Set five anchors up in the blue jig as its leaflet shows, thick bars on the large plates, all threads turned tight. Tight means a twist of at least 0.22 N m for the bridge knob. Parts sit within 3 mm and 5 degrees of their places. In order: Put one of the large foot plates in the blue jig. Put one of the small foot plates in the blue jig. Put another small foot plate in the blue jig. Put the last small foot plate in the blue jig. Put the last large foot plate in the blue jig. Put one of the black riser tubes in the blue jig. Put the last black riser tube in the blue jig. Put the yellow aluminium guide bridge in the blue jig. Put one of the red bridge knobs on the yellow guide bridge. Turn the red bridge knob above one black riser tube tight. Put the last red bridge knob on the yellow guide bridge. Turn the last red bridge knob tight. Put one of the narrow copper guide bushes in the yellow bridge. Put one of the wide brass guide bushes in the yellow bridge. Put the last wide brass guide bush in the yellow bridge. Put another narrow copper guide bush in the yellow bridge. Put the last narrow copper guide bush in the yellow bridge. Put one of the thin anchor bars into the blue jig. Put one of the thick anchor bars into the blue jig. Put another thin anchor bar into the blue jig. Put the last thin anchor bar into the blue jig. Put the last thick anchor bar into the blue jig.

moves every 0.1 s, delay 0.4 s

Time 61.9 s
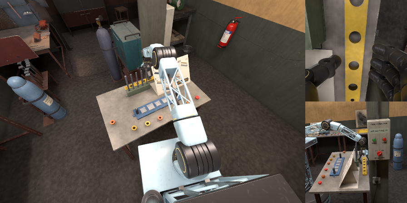C555 R487711485499600501452499588057t500458676i530539678m500539678r470539678e517588386

hold
R499505498499500499500
R499510497
R499514498
R500513500
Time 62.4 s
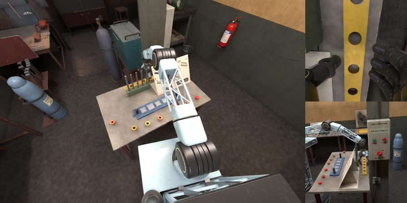C555 R487714485499600502452498588057t500458676i530539678m500539678r470539678e517591387

R500512500
R499511500
R500506500
hold
Ri500501500r500501500
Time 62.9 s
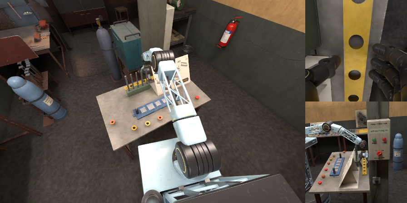C555 R487720485500600501452499588057t500458676i530539678m500539678r470539678e516595387

Rr500502500
Rt500501500i500498500m500498500r500499500
R500504500t500505500i500494500m500495500r500495500
Rt500508500i500491500m500491500r500491500
Rt500511500i500489500m500489500r500489500
Rt500511500i500495500m500490500r500490500
Rt500499500i500495500m500495500r500496500
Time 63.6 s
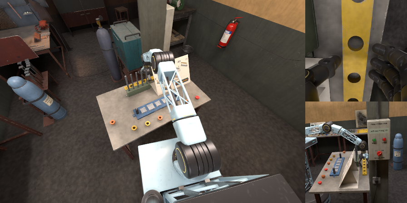C555 R486721485500600501452499588057t500458675i530539678m500539678r470539678e516596388

Rt500505499i500497499m500498499r500498499
Rt500516496i500492498m500493498r500493498
Rt500527491i500487496m500489496r500489496
Rt500529490i500486496m500487496r500486496
Rt500529490i500485496m500486496r500486496
Rt500528491
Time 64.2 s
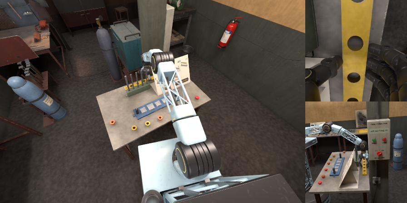C555 R486721485500600501452499588044t500462676i530530678m500530678r470530678e515597388

R500502499
R500499499
R500495499
R500491500
R500485500
R500481500
R500480500
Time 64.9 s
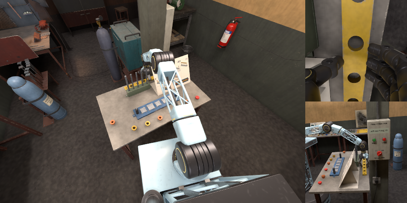C555 R487721485500600501452499588042t500464675i530529678m500530678r470530677e516596387

R500480500
R500485500
hold
hold
hold
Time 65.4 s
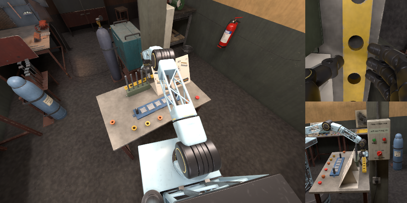C555 R487715485500600501452499588042t500464675i530530678m500530678r470530677e516592386

R504498502
R508500504
R513505507
R515507508
R517509508500500501500
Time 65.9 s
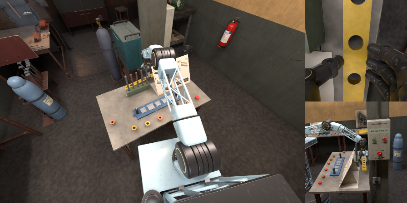C555 R487712485500600501452499588042t500465675i530529678m500530678r470530677e516590386

R516509508
R512509506
R511509505
R511510504
R511508503
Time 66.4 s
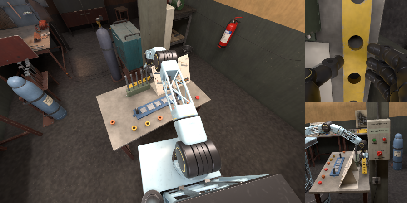C555 R493716488499600501452499588042t500465675i530529678m500530678r470530678e520595388

R511506502
R511505502
hold
hold
R506503501496502502500t500521494i500489497m500489497r500489497
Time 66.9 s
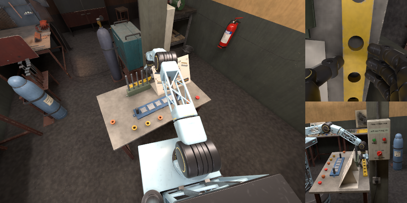C555 R495720490500600504449497586042t500465675i530529678m500530678r470530678e520597389

R502500499496501502500t500507498i500496499m500496499r500496499
R501499499496502502500t500499500i500499500m500501500r500501500
R501498500496502501500i500501500
R501496500m500501500r500501500
R498494498t500499500i500501500m500501500r500502500
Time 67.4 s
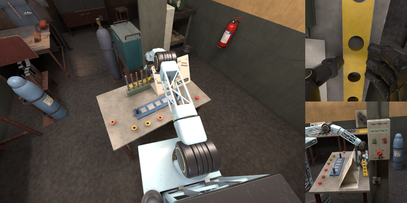C555 R495720490501600505447497585042t500465675i530530678m500530678r470530678e520596389

R493490495t500497500i500503500m500503500r500504500
R488489492t500494500i500507500m500508500r500509500
R485491490t500495500i500508500
R486494491t500498500r500505500
R490496493
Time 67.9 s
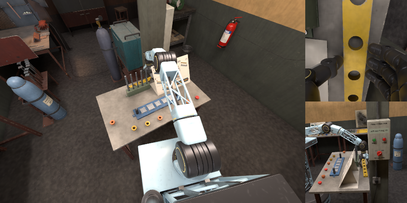C555 R493718489501600502447499585046t500463675i530531678m500532678r470532678e519597388

R494497496
R498498498
hold
hold
hold
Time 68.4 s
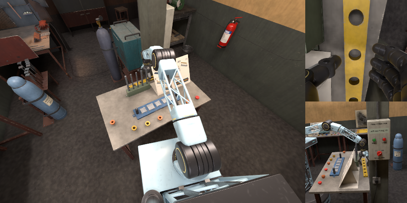C555 R486714485500600501448499585057t500458675i530539678m500539678r470539678e516591387

R500505500500499501500
R500509499
R501513499500499500500
R500513500
R500513500
R500511500
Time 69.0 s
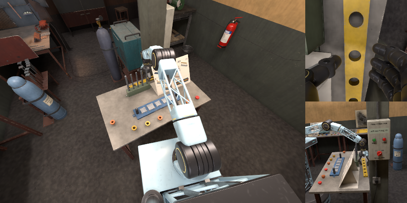C555 R486715485499600501448499585057t500459675i530540678m500539678r470539678e516591387

R500506500
hold
Rt500500501
hold
Rt500501501i500498500m500499500r500499501
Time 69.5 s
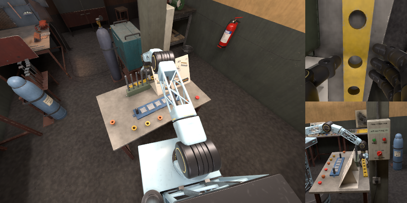C555 R486721484499600501447499585057t500459675i530540678m500539678r470539678e516596387

Rt500504500i500495500m500495500r500495500
R500504500t500508500i500491500m500491500r500492500
Rt500511500i500489500m500489500r500489500
Rt500512500i500494500m500495500r500489500
Rt500510500i500495500m500499500r500495500
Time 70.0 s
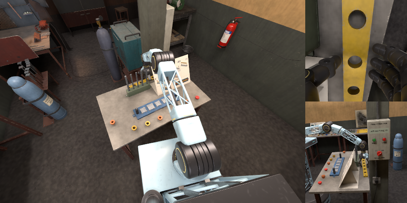C555 R486721485500600501447499585057t500459676i530539678m500539678r470539678e516596388

Rt500506498i500497499m500497499r500498499
Rt500516495i500491498m500491498r500493498
Rt500526491i500486496m500485496r500487496
Rt500529490i500485496m500485496r500486496
Ri500484496m500485496r500485496
hold
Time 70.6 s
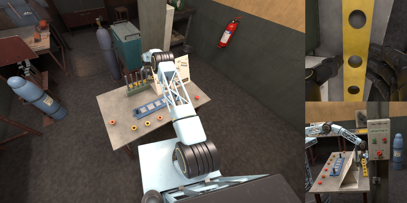C555 R486721485500600500447500585045t500463677i530531679m500532678r470531679e515596388

R500499500
R499492500
R498479500
R496464501
R493449502
R491443503
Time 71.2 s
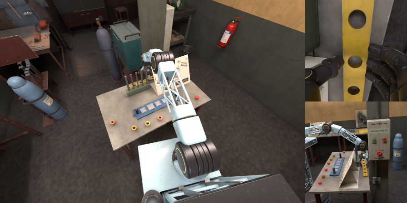C555 R486721484500600501447499585042t500465676i530530678m500530678r470530678e516596388

R489440503500501500500
R489441503
R489442504
R489442503
R490442499500501500500
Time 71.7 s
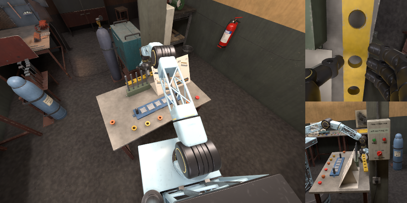C555 R484706485499600501447499585042t500465676i530530678m500530678r470530678e515585384

R492441495
R496442488
R501446481499501500500
R507456471e515455478
R513466463e519450473
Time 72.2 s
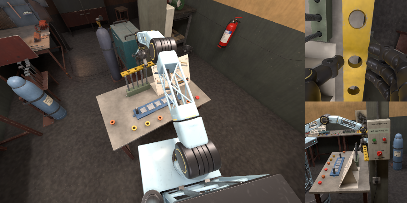C555 R477673486499600502448498586042t500465676i530530678m500530678r470530678e514573379

R519477457e518449469
R521485453500501500500e517451467
R523493451
R525498450499501499500
R525503450
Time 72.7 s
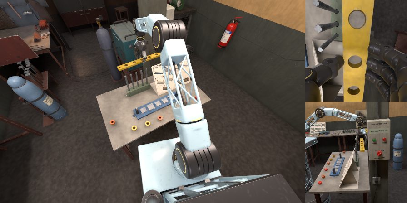C555 R478650476499600501449498586042t500465676i530530678m500530678r470530678e519550368

R524509451499501500500
R522518454
R520527457
R517535462499501499500
R516538464
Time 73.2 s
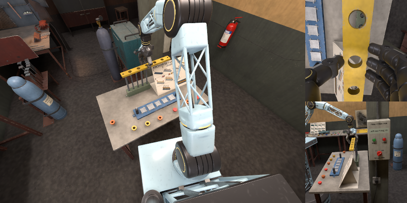C555 R491647448499600502451498587042t500465676i530530678m500530678r470530678e527527349

R517539465499501500500
R519539466
R518538469
R516538472
R512532479
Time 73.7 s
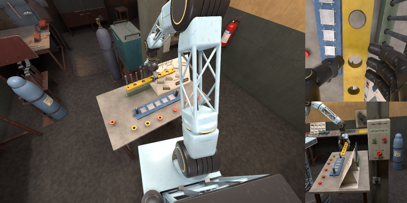C555 R502664426500600502452498588042t500465676i530530678m500530678r470530678e531520341

R508524488
R504513495
R501503498
hold
hold
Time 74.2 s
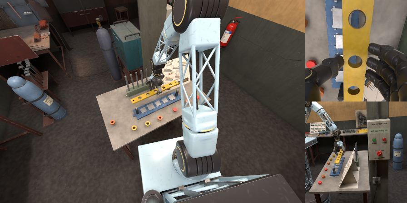C555 R510684411499600501453499588042t500465676i530530678m500530678r470530678e532523345

R502498497
R503498494
R505498490500501501500
R506498488
R507499488
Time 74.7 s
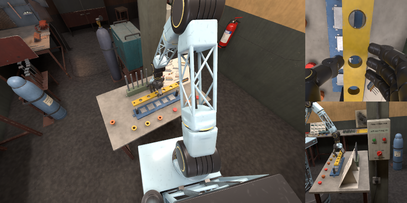C555 R511689409499600501453499588042t500465676i530530678m500530678r470530678e532524347

R506499488499500500500
R505499491
R504500493
R502501496i500484495m500485496
R501502499
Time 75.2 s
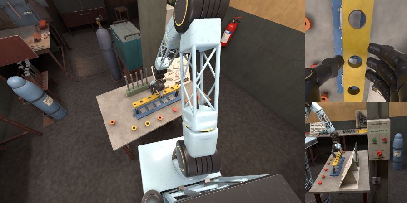C555 R514690404499600501454498589042t500465676i530530678m500530678r470530678e533523345

R500502500
R500502500
R500500500
hold
hold
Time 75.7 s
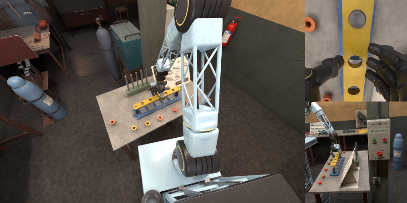C555 R515692401499600501454499589042t500465676i530530678m500530678r470530678e534523345

hold
R500501500
R500504500
R500506500
R500507499
R500508499
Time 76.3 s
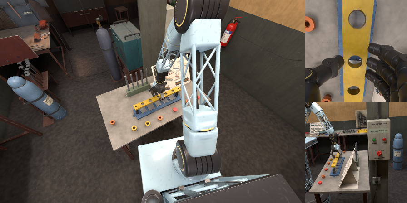C555 R515693401499600500454499589042t500465676i530530678m500530678r470530678e534523346

R500507500
R500502500500500501500
hold
hold
R500500500t500522494i500491498r500493498
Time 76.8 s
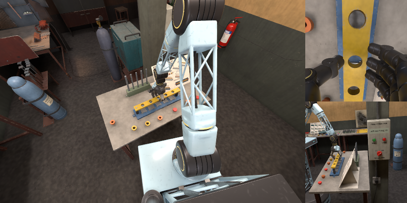C555 R515698401499600500454499589042t500465676i530530678m500530678r470530678e533526350

Rt500515498i500500501m500495500r500500501
Rt500491507i500527506m500519506r500531506
R500500500t500460506i500575492m500544505r500566497
Rt500444500i500587479m500548502r500578486
Rt500451495i500559480m500539495r500558480
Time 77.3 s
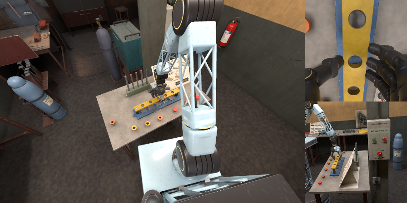C555 R515699401498600501454499589042t500465676i530530679m500530678r470530678e533527351

Rt500473493m500525493r500528485
Rt500487495i500513489r500516489
Rt500493497i500510492r500511492
R500498500t500498498m500499499r500510492
R500491499t500504499m500494500
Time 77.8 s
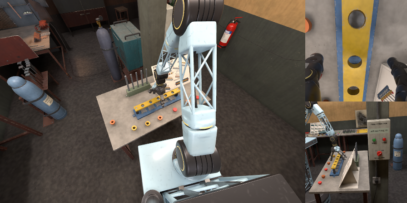C555 R515699401498600501454499589141t500415679i530614666m500580682r470609669e533527351

R501483499500499500500t500508500m500491500
R505479498500490500500t500510500m500490500
R510480497500480500500t500511500m500490500
R515486495500470500500t500510500m500489500
R519492493500464499500t500508500m500489500
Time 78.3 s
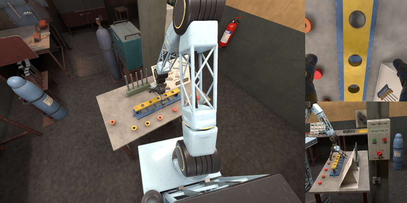C555 R515696401498600500453499588151t500411676i530625657m500585678r470624657e534526350

R521497492500460499500t500506500m500489500
R521500492500458500500t500506499m500489500
R521502492500458500500t500507499m500488500
R521504492500458500500t500508499m500488500
R521505492501459500500t500508500m500490500
